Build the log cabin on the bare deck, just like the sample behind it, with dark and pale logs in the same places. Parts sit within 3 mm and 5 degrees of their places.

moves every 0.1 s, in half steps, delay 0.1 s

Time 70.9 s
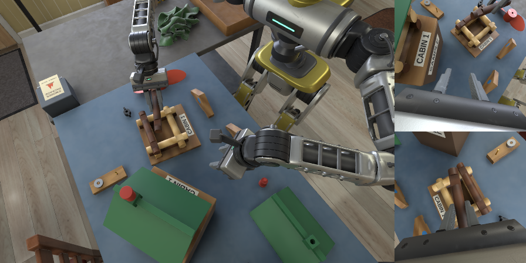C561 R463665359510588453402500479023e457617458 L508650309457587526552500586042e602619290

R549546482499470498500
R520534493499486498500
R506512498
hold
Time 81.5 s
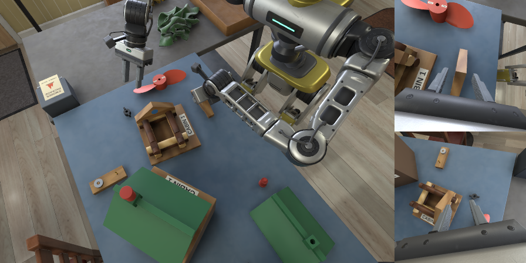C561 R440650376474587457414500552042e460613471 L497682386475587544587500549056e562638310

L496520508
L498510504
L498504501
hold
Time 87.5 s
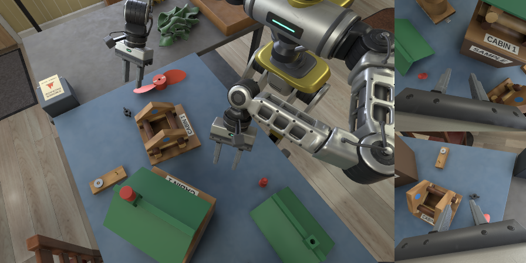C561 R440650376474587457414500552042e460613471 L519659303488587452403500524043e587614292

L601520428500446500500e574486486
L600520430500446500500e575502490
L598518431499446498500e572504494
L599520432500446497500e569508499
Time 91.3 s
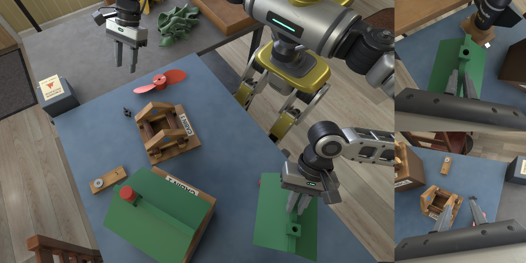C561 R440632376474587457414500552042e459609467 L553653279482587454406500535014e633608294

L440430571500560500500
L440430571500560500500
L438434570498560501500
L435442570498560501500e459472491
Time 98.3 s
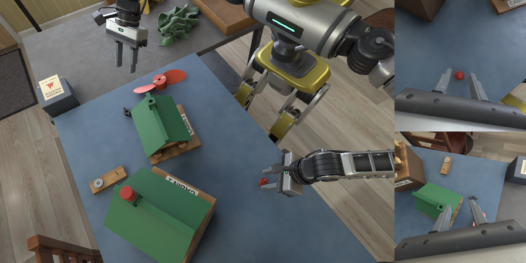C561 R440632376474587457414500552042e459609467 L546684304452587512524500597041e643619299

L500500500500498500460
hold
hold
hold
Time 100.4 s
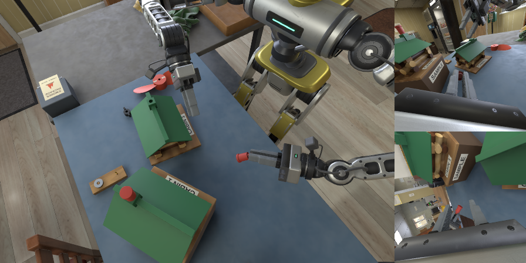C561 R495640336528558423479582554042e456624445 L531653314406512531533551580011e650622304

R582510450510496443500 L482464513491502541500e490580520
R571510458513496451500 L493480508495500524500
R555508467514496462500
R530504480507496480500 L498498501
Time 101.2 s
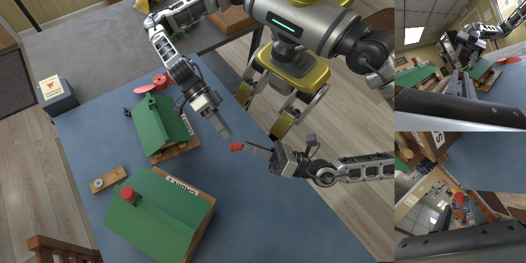C561 R517644322558543431518576563042e461635427 L527646317407485532516563576011e648637307

R520510483
R522514476500502503500
R520516476
R516512481
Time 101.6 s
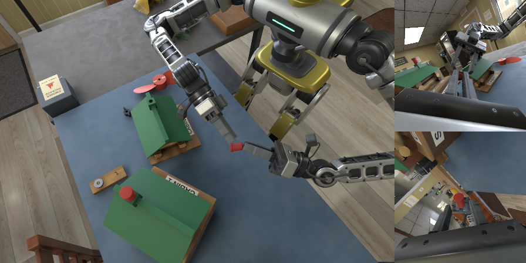C561 R520645319557544430518576562042e462636423 L527646317407485532516563576011e648637307

R512508486
R507506492
hold
R500500500
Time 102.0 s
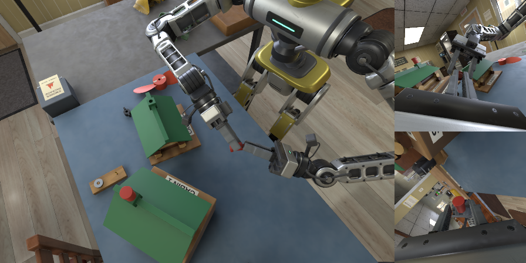C561 R523648316556544430518576562042e464637419 L527646317407485532516563576011e648637307

R500500500500500500460
R500500500500500500460
R500500500500500500460
hold
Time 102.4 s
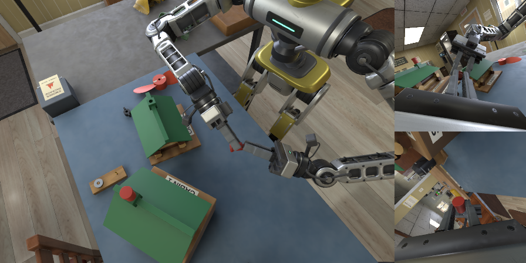C561 R523648316556544430518576562021e464637419 L527646317407485532516563576011e648637307

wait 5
L500500500500500500523
hold
hold
hold
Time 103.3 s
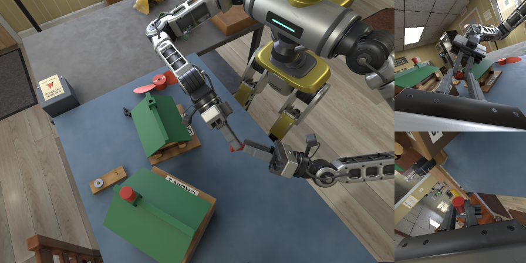C561 R523648316556544430518576562021e464637419 L527646317407485532516563576034e648637307

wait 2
R486498505487494517500 L529490496
R473496510475488533500 L556480492
R472496513477488529500 L550476493
R478498511485492521500 L532472496
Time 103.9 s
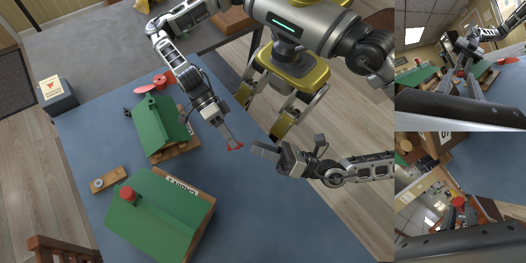C561 R520647317554544428505583555021e463636422 L533643316406485532516563576034e653631309

R480498510487494517500 L525470497
R481496511487494517500 L524470500e521476515
R481498511487494517500 L524470500e524490522
R467496519483492525500 L529464499
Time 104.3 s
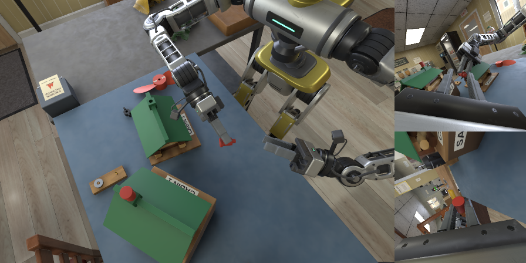C561 R516647320552544427490588546021e461635426 L539637315407485532516563576034e658624311

R444492536476488538500 L533452498
R425490553471484546500 L529458499e528522542
R413488564470484547500 L514480499
R405488567471484548500
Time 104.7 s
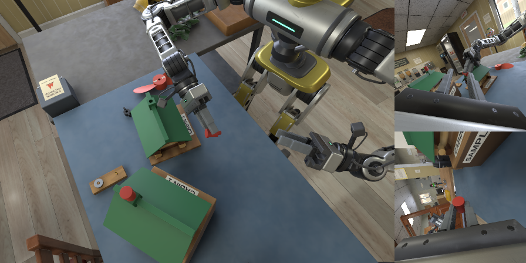C561 R504645327546544423462588528021e459633438 L546629315406485532516563576034e665626319

R404488568472482550500
R405486570473482552500
R403488571475482553500
R404490568476482552500
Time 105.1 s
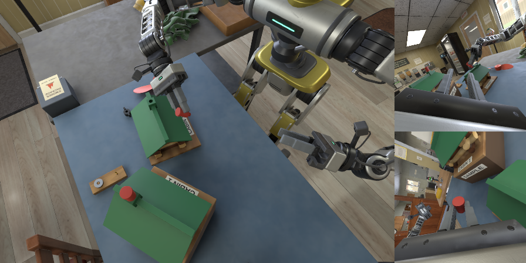C561 R480642345539544419426567501021e460630463 L546628315407485532516563576034e665627320

R408492564477484554500
R421500555478484555500
R436510544480482554500
R455520530481484551500
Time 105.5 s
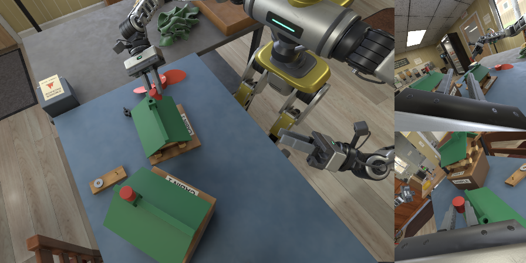C561 R461641359531544416407531482021e464628474 L546628315407485532516563576034e665627320

R478530514484486546500
R492526503489490533500
R497512500
R500504500500498503500
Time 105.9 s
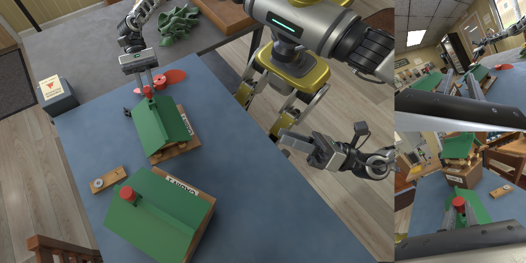C561 R457646362526544414404502472021e465629477 L546628315407485532516563576034e665627320

hold
hold
R500510500
R500518500
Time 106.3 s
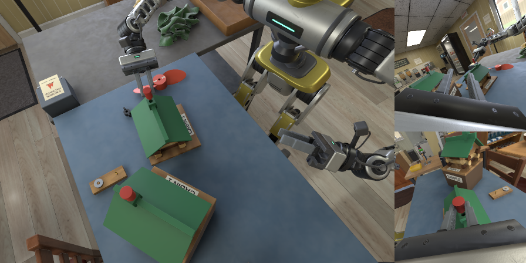C561 R457646362526544414404500471021e465629477 L546628315407485532516563576034e665626320

R502516499
R502512499
R500510500
R498508501
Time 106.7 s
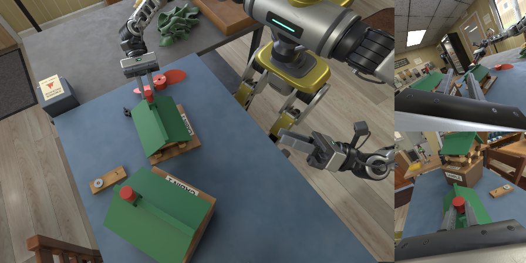C561 R457650362526544414404501471021e466630477 L546628315407485532516563576034e665626320

hold
hold
hold
R500504500498500501500
R500508500
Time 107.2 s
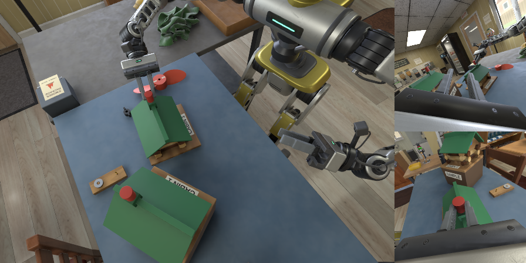C561 R457651362526544414404501471021e466630477 L546628315407485532516563576034e665627320

R500508500
R500506500500500500519
R500504500
hold
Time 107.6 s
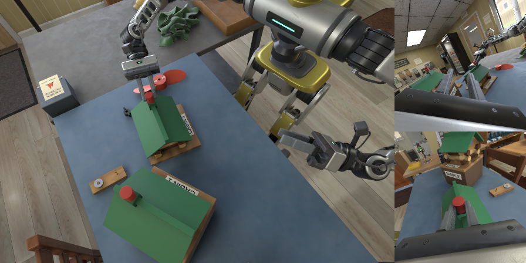C561 R457652362526544414404500471037e466631477 L546628315407485532516563576034e665627320

hold
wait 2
R493478525504500502500
R485456551510500503530
R480438567519500506500
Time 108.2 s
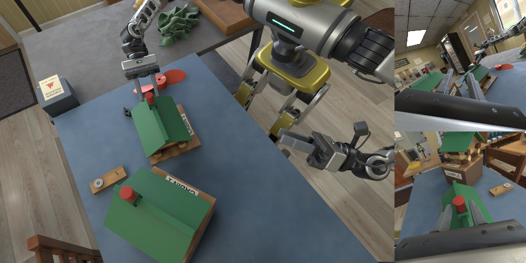C561 R456651364526545414404500471040e466629479 L546628315407485532516563576034e665627320

R479430570530500508500
R482436563534500510500
R484450549529500509500
R490472527518500504500
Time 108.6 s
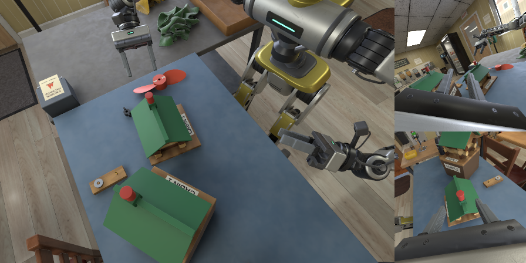C561 R451635380522564427404500471070e467618484 L546628315407485532516563576034e665627320

hold
R500500500
hold
hold
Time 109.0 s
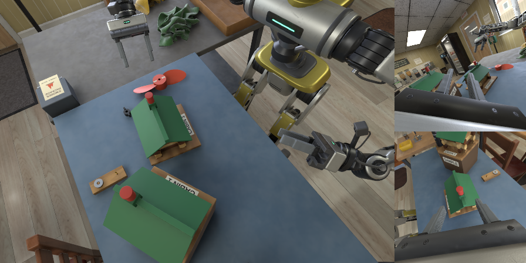C561 R451633382521568430404500471070e467618483 L546628315407485532516563576034e665627320

hold
hold
hold
hold
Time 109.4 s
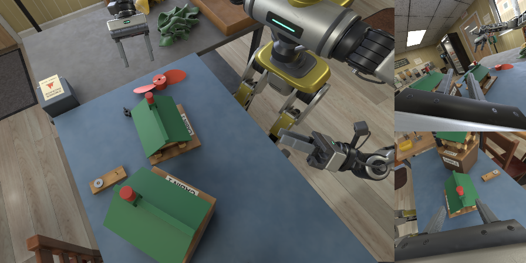C561 R451633382521568430404500471070e467618483 L546628315407485532516563576034e665627320

hold
hold
hold
hold
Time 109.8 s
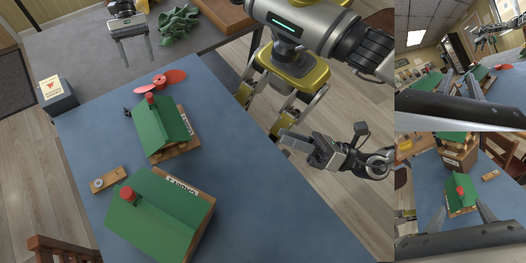C561 R451633382521568430404500471070e467618483 L546628315407485532516563576034e665627320

done
